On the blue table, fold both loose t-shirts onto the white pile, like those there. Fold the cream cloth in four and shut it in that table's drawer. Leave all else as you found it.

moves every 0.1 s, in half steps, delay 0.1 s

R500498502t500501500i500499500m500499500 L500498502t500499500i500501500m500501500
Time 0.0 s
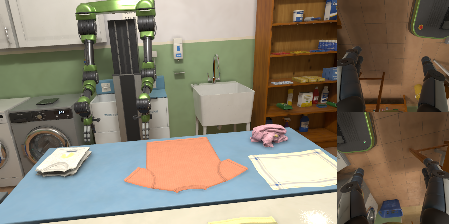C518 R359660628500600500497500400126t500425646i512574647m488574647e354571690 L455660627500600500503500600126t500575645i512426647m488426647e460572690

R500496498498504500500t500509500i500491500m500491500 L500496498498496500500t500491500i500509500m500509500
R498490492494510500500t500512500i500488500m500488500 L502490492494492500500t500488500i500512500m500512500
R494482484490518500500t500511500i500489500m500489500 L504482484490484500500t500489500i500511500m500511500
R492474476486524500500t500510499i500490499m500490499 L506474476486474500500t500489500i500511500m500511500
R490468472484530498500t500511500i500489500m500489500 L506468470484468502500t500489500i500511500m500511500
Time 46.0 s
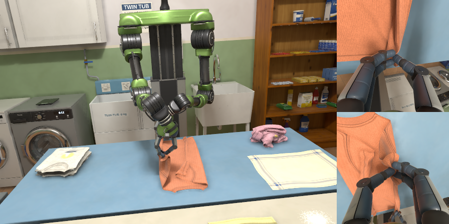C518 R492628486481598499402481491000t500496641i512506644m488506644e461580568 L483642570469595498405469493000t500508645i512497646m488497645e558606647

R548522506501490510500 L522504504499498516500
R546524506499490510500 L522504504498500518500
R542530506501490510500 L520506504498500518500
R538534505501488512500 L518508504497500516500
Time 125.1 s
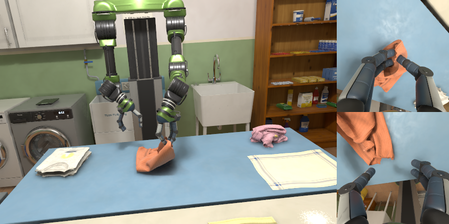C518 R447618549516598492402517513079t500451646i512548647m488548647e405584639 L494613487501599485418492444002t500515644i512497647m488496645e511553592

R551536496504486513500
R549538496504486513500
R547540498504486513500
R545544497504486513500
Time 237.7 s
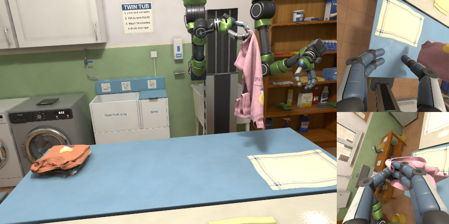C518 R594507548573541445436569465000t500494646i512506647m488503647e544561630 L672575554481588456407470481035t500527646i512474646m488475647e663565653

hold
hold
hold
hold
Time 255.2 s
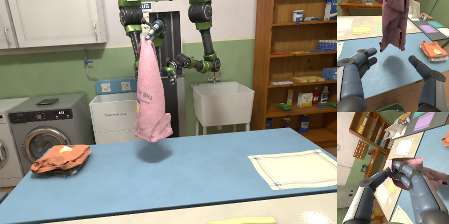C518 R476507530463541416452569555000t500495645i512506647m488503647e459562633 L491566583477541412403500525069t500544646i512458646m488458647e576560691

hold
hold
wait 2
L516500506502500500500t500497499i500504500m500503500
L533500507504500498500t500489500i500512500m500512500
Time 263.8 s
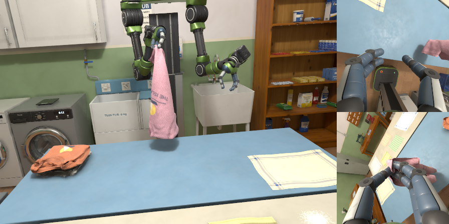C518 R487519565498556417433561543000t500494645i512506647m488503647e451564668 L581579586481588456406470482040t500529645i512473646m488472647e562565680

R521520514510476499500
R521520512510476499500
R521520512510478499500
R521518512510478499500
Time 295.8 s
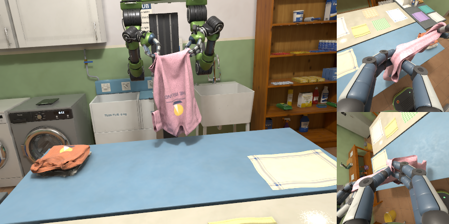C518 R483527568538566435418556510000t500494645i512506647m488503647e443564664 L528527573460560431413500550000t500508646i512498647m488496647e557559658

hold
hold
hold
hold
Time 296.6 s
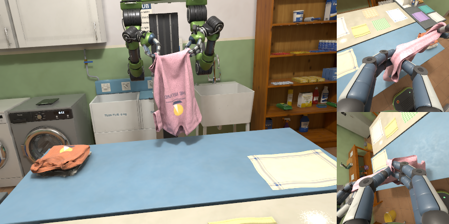C518 R483527568538566435418556510000t500494645i512506647m488503647e443564664 L528527573460560431413500550000t500508646i512498647m488496647e557559658

hold
hold
hold
hold
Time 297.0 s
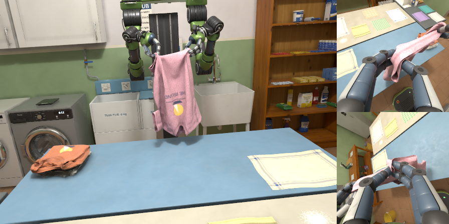C518 R483527568538566435418556510000t500494645i512506647m488503647e443564664 L528527573460560431413500550000t500508646i512498647m488496647e557559658

hold
hold
hold
hold
hold
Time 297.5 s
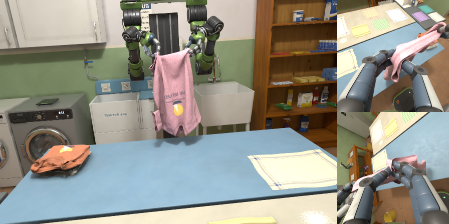C518 R483527568538566435418556510000t500494645i512506647m488503647e443564664 L528527573460560431413500550000t500508646i512498647m488496647e557559658

hold
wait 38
R499498512498494504500 L499498512
R498498522495490510500 L498498522502500498500
R497500536493482515500 L497500536504498498500
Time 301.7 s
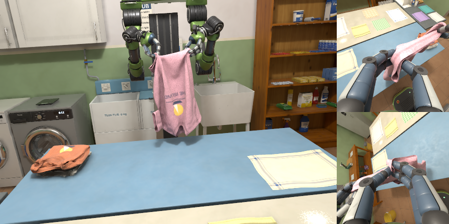C518 R483527569538566435417555508000t500494645i512506647m488503647e443564664 L528527573460560431413500550000t500508646i512498647m488496647e557559659

R495502548490476519500 L495502548506498497500
R495506554488470523500 L495504554506498497500
R493508556488470525500 L495506556506498497500
R493510554488468525500 L495508554506498497500
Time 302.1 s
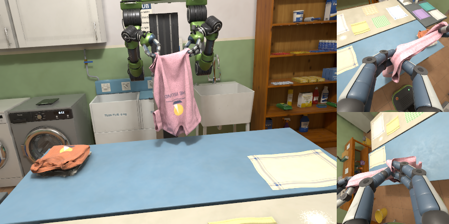C518 R483527576539567436412546494000t500494645i512506647m488503647e442564666 L528528580462563432413500549000t500508646i512498647m488496647e556561663

R495512552488468525500 L495512552506498497500
R495514550488468525500 L495514550506498497500
R495516550490470525500 L495516548506498497500
R495518548490470525500 L498518546506498497500
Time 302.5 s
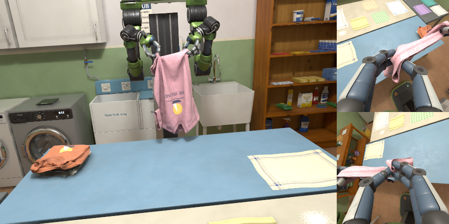C518 R482530584540568438409533476000t500495645i512506647m488503647e442565669 L527530588464566434412500548000t500508646i512498647m488496647e555563668

R496520546490468525500 L498518546506498497500
R496522544488468525500 L496520544506498497500
R496524542488468525500 L496522542506498497500
R496524540488468525500 L496524540506498497500
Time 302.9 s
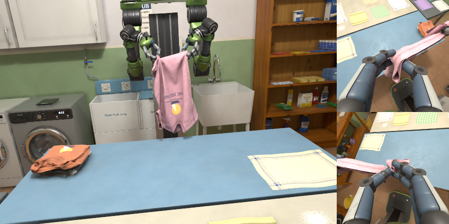C518 R481533591541569441411518459000t500495645i512506647m488503647e441565671 L526533595466569436411500546000t500508646i512498647m488496647e554564674

R498526540490470525500 L496526538506498497500
R498532540494474524500 L496530538508498497500
R498538540498482520500 L496536538509496495500
R496548538502490516500 L496548538511496495500
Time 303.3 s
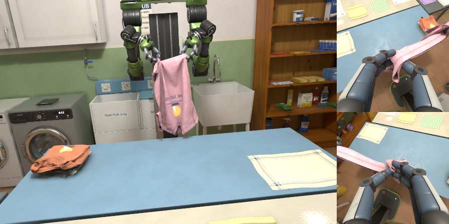C518 R481538597541572443417504444000t500495645i512506647m488503647e442566674 L526538601468572438411500545000t500508646i512498647m488496647e553566681

R497556536507498513500 L497556536513496495500
R497564532509502511500 L497564534513496495500
R497568528511502509500 L497568530511496495500
R498570524509504507500 L498570524511496495500
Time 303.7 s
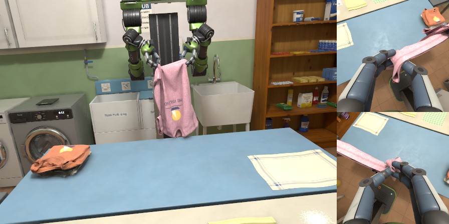C518 R480547602537576447418500443000t500495645i512506647m488503647e441566683 L525547606472577442410500543000t500508646i512498647m488496647e552566692

R498570520510504505500 L498570522509496495500
R500562518508504505500 L498562518509498495500
R501552514506502505500 L500552516506498497500
R499540512504502504500 L499540512
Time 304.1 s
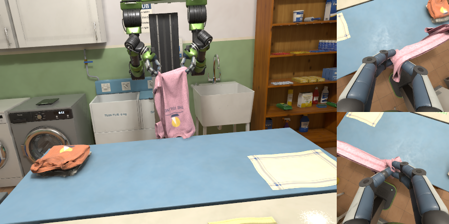C518 R480558605533580450417500445000t500495645i512506647m488503647e441566692 L525558609475580445409500542000t500508646i512498647m488496647e551566701

R499530508 L499530508504498498500
R499518506502500502500 L499518506
R500508504
hold
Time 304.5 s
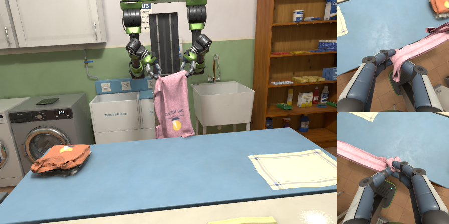C518 R480563606532581451416500445000t500495645i512506647m488503646e440566695 L525563610476581447409500541000t500508646i512498647m488496647e551566704

hold
hold
hold
hold
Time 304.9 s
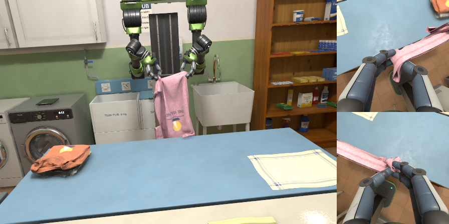C518 R480563606532581451417500445000t500495645i512506647m488503646e441566695 L525563610476582447409500541000t500508646i512498647m488496647e551566704

hold
R500504504 L500502502
R500514504e500516502 L500514502e500516500
R500530504e500532500 L500528502e500532500
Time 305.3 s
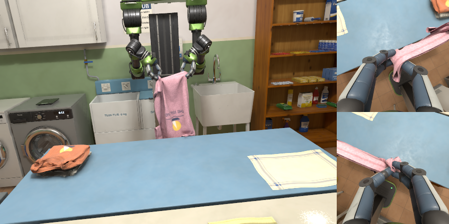C518 R480563606532581451417500445000t500495645i512506647m488503646e440566695 L525563610476582447409500541000t500508646i512498647m488496647e551566704

R500544502e500546500 L500544504e500546500
R500558502e499552506 L500558502e499552506
R500564502e499554508 L500564502e499554510
R500562502e499554508 L500564502e499554508
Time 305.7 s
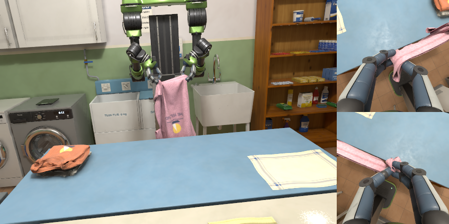C518 R480571606532581451417500445000t500495645i512506647m488503646e440574696 L525571610476582447409500541000t500508646i512498647m488496647e551574704

R500554502e500554502 L500554504e500554502
R500552502e500554500 L500552504e500554500
R500552502e500554500 L500552504e500554500
R500552502e500554500 L500552502e500554500
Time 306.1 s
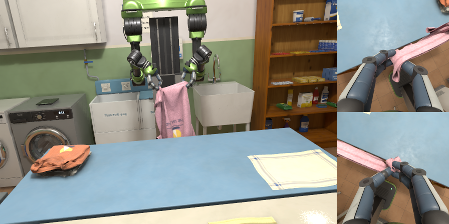C518 R480580606532581451417500445000t500495645i512506647m488503646e440583696 L525580610476582447409500541000t500508646i512498647m488496647e551583705

R500552502e500554500 L500552502e500554500
R500552504e500554500 L500552502e500554500
R500552504e500554500 L500552502e500556500
R500552504e500556500 L500552502e500556500
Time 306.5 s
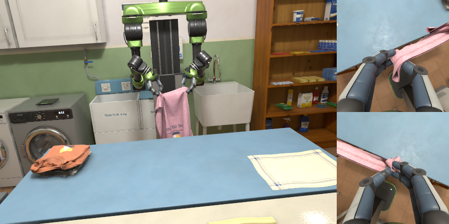C518 R480589606532581451417500445000t500495645i512506647m488503646e440591696 L525589610476582447409500541000t500508646i512498647m488496647e551591705

R500552502e500556500 L502552502e500556498
R500552502e500556498 L502552502e500556498
R500550502e500556498 L500550502e500556498
R500544502e501556494 L500544502e501556494
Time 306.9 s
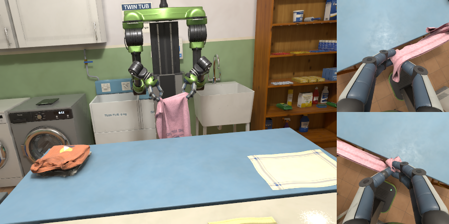C518 R480598606532581451417500445000t500495645i512506647m488503646e440600696 L525598610476582447409500541000t500508646i512498647m488496647e551600705

R500532502e501548492 L500532504e501548492
R500518502e501530494 Le501532494
hold
L500502502
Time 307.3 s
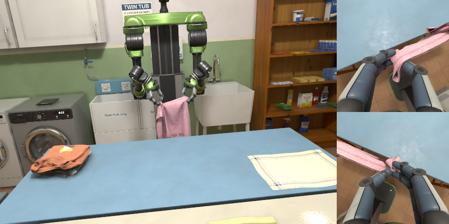C518 R480603606532581451417500445000t500495645i512506647m488503646e441606695 L525603610476581447409500541000t500508646i512498647m488496647e551606704

hold
hold
hold
hold
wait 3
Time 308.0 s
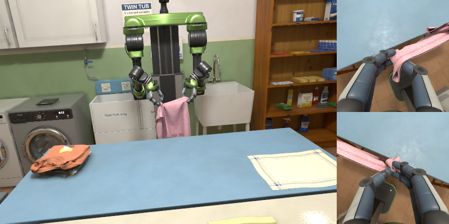C518 R480603606532581451417500445000t500495645i512506647m488503646e441606695 L525603610476582447409500541000t500508646i512498647m488496647e551606704

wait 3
B502500500
B509499500
B520497500
R498502496 B531495501
B541494501
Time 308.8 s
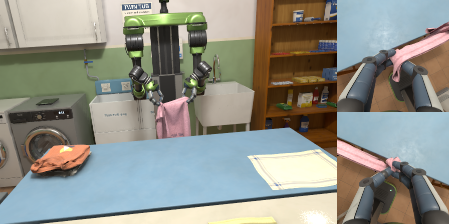C518 R480602602532581451417499445000t500495645i512506647m488503646e440606687 L525602606476581447409500541000t500508646i512498647m488496647e550606696

L499504490 B549493501
B555492501
B557491501
B557491501
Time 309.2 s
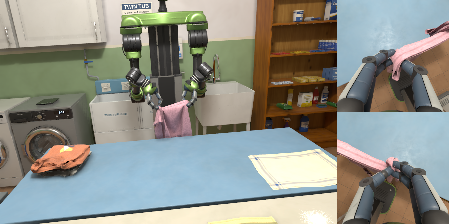C518 R478603578532581451417500445000t500495645i512506647m488503646e438606664 L524603583477582447409500540000t500508646i512498647m488496647e549606673

B555491501
B551492501
B545494501
B536495501
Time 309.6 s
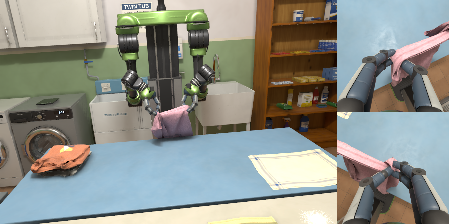C518 R477603555532581452417500444000t500495645i512506647m488503646e437606641 L522603559477582447408500540000t500508646i512498647m488496647e547606651

B525496501
B513498500
hold
hold
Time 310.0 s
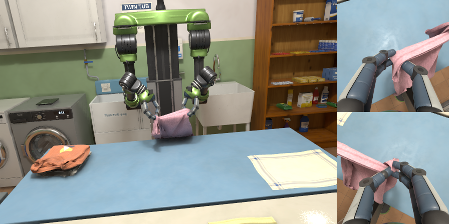C518 R476603545532581452417500444000t500495645i512506647m488503646e436606634 L522603549477582447408500540000t500508646i512498647m488496647e547606644

hold
hold
hold
hold
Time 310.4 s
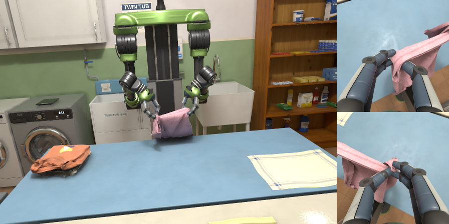C518 R477603546532581451417500444000t500495645i512506647m488503646e436606634 L522603551477581447408500540000t500508646i512498647m488496647e547606644

hold
hold
hold
hold
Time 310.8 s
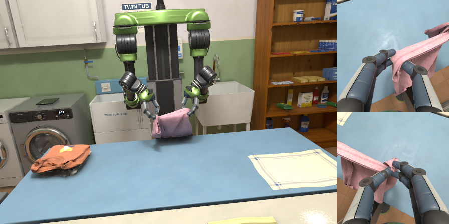C518 R476603546532581452417500444000t500495645i512506647m488503646e436606634 L522603550477582447408500540000t500508646i512498647m488496647e547606644

L500500500
hold
hold
hold
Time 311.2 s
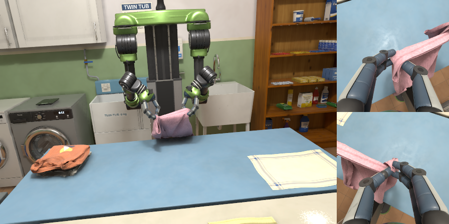C518 R476603546532581452417500444000t500495645i512506647m488503646e436606634 L522603550477582447408500540000t500508646i512498647m488496647e547606644

hold
hold
hold
hold
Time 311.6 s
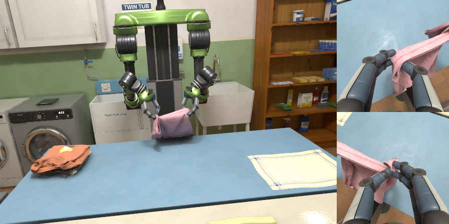C518 R476603546532581452417500444000t500495645i512506647m488503646e436606634 L522603550477582447408500540000t500508646i512498647m488496647e547606644

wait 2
R503506494 L503504494
R505514486 L505512486
R509524475 L509524473
R512530465 L512532463
R514536457 L514538457
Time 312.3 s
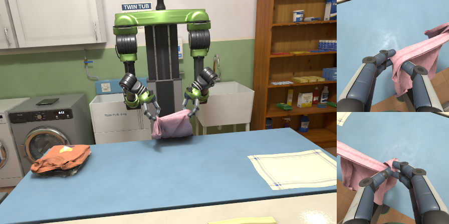C518 R477606543532581452417500444000t500495645i512506647m488503646e437606632 L522606547477582447408500540000t500508646i512498647m488496647e547606642

R515538453 L515538453
R515538453 L515538451
R513536451500502500500 L515536451
R513534451 L515534449498500500500
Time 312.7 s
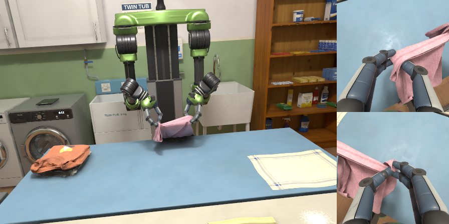C518 R480612535532581452417500444000t500495645i512506647m488503646e437606628 L525612539477582447408500540000t500508646i512498647m488496647e547606637

R513534449 L513532449
R514530447 L514532447
R514530447 L514530445
R514526445 L514528443
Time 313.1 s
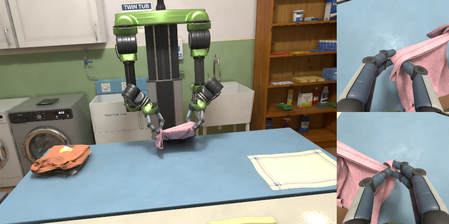C518 R482617527532582452417500445000t500495645i512506647m488502646e438606621 L527618531477581447408500540000t500508646i512498647m488496647e548606631

R514526445 L514524443
R512522443 L514522443
R512520441 L514520443
R512518441 L512518441
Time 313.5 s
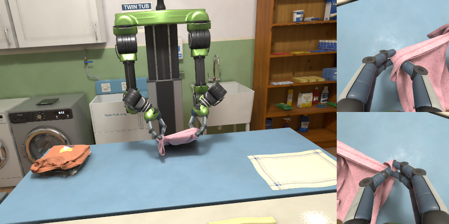C518 R484622518532582452417500445000t500495645i512506647m488502646e439606614 L529622521477581447408500540000t500508646i512498647m488496647e549606624

R512518441 L512518439
R510518441 L512518439
R510516441 L512516441
R510516439 L512514441
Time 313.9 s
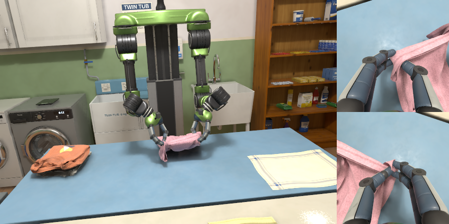C518 R486625508532582452417500445000t500495645i512506647m488502646e441604606 L531625511477581447408500540000t500508646i512498647m488496647e550604615

R510514439 L510514441
R510514439 L510514439
R510514441 L510514439
R510516441 L510514439
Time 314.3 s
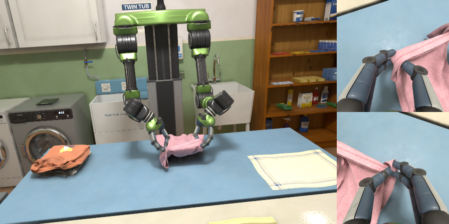C518 R488628497532582452417500445000t500495645i512506647m488502646e442602597 L533628501477581447408500540000t500508646i512498647m488496647e551602606

R508516441 L510516441
R508516441 L508516441
R506518440 L508518441
R506518440 L506518440
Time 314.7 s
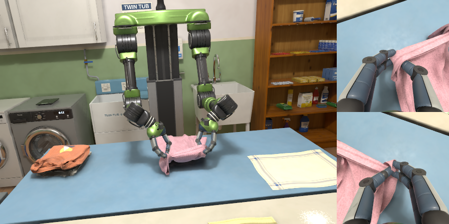C518 R490631488532582452417500445000t500495645i512506647m488503646e443598588 L535631491477581447408500540000t500508646i512498647m488496647e552598597

R506518440 L506518440
R506518440 L506520442
R504520440 L506520440
R504520442 L506520442
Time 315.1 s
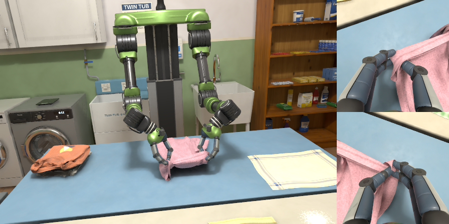C518 R491634478532582452417500445000t500495645i512506647m488503646e445594579 L536634481476581447408500540000t500508646i512498647m488496647e554594589

R504520442 L504520442
R503518450 L503518450
R502516458 L502514458
R501512468 L501510468
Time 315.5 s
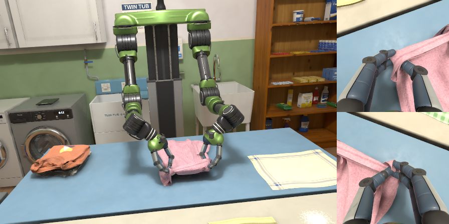C518 R491638468532582452417500445000t500495645i512506647m488503646e446588570 L536638472476581447408500540000t500508646i512498647m488496647e555588580

R500506478 L502506478
R499502488 L501504488
hold
hold
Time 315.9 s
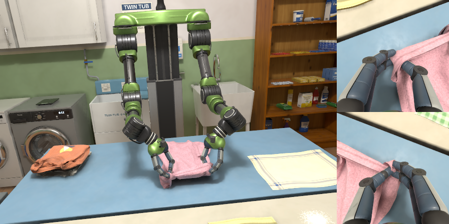C518 R492639464532582452417500445000t500495645i512506647m488502646e446585567 L537639468477581447408500540000t500508646i512498647m488496647e555586577

hold
hold
R506498501 L506498501
R516498500 L514498501
R528500501 L526500501
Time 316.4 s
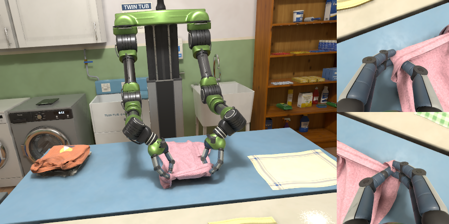C518 R492639464532581452417500445000t500495645i512506647m488502646e447585567 L537639468477581447408500540000t500508646i512498647m488496647e555585576

R536504500 L536502500500502500500
R540508500 L542506498
R544510501 L544510499
R544512501 L544512501
